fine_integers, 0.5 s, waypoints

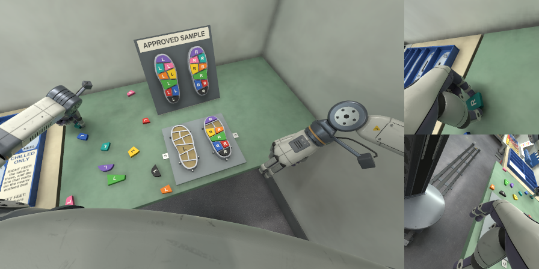R 365 -188 107, 0 1 -100, -49 87 1, 86, tips 15 -4 124, 24 98 126, 6 98 126, -10 40 66, -22 39 60. L 470 603 16, 0 0 -100, -23 -97 0, 13, tips 15 -28 125, 15 -67 126, 6 -44 74, -10 -41 66, -21 -39 59. Base. Head 10 57. Camera 118 12 625, 53 9 -84, 17 -99 0
36514,-18804,10657,7943,-30394,-131,8640,1548,-372,12427,2357,9760,12562,632,9776,12554,-1001,4046,6576,-2162,3871,5977,47050,60261,1566,-31190,3642,-14,1280,1462,-2762,12507,1477,-6688,12574,635,-4395,7426,-964,-4056,6555,-2139,-3875,5942,0,0,0,1715,10011

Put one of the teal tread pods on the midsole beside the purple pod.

36523,-18790,10655,7942,-30392,-130,8659,1546,-419,12429,2354,9779,12558,628,9847,12543,-1003,4053,6587,-2139,3914,5946,47073,60174,3254,-31187,3645,-13,0,1582,-3929,12120,1677,-5688,12274,642,-4406,6874,-958,-4052,6016,-1990,-3895,5412,-4,5,-1,1719,10011
